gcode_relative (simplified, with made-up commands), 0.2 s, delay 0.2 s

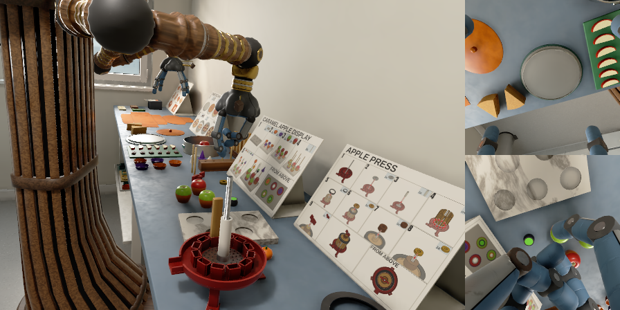R 534 -302 222, -8 -5 -100, -67 75 2, 0, tips 0 34 119, 30 0 179, 0 30 179, 18 0 148. L 216 601 287, 0 0 -100, 71 -71 0, 195, tips 0 110 179, 110 0 179, 0 -110 179, -110 0 179. Base. Camera 495 -1229 479, 5 96 -28, 100 -2 9

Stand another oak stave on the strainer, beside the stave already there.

T1 G91 G1 X3.3 Y48.4 Z0.5 A0.2 B0.2 C-4.9 S0.0
T2 G91 G1 X0.0 Y0.4 Z-0.2
